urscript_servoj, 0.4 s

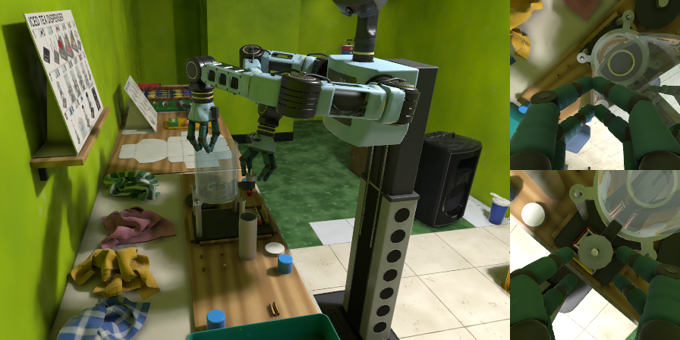R joints 100 33 -117 131 -119 58 -25, 371 -31 967, 28 24 -93, 66 -75 0, 45, tips 18 -31 131, 19 31 131, -19 30 131, -19 -30 131. L joints 97 12 -89 67 -85 95 -76, 540 32 1099, 0 1 -100, -66 -75 -1, 0, tips 19 3 131, 19 -8 132, -19 -6 131, -19 5 131. Torso joints 770. Base. Camera 640 1082 1484, -21 -89 -40, -97 23 2
servoj([1.7447, 0.5827, -2.0396, 2.2784, -2.0745, 1.0087, -0.4314]) # right
rq_move(152) # right
set_thumb([0.018, -0.031, 0.131]) # right
set_index([0.019, 0.031, 0.131]) # right
set_middle([-0.019, 0.030, 0.131]) # right
set_ring([-0.019, -0.030, 0.131]) # right
servoj([1.6937, 0.2047, -1.5570, 1.1662, -1.4821, 1.6563, -1.3225]) # left
rq_move(255) # left
set_thumb([0.019, 0.003, 0.131]) # left
set_index([0.019, -0.008, 0.132]) # left
set_middle([-0.019, -0.006, 0.131]) # left
set_ring([-0.019, 0.005, 0.131]) # left
set_torso([0.770])
set_base([0.000, 0.000, 0.0000])

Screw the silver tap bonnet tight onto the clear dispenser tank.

servoj([1.7635, 0.6315, -2.0669, 2.2611, -2.0186, 0.9097, -0.6923]) # right
rq_move(218) # right
set_thumb([0.019, -0.020, 0.131]) # right
set_index([0.019, 0.021, 0.131]) # right
set_middle([-0.019, 0.020, 0.131]) # right
set_ring([-0.019, -0.021, 0.131]) # right
servoj([1.6893, 0.2029, -1.5601, 1.1622, -1.4846, 1.6530, -1.3242]) # left
set_thumb([0.019, -0.002, 0.128]) # left
set_index([0.019, 0.004, 0.127]) # left
set_middle([-0.019, 0.001, 0.127]) # left
set_ring([-0.019, -0.003, 0.127]) # left
set_torso([0.772])
set_base([0.000, 0.000, -0.0002])
